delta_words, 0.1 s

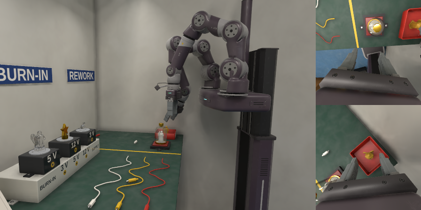R 79 265 1363, -40 85 33, 64 0 77, 61. L 81 188 1138, -1 100 0, 39 1 92, 61. Camera 393, 0 13 99, 100 -1 0

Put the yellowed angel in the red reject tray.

R right 1 up 34 near 1 tipaway 0 L right 0 tipaway 0
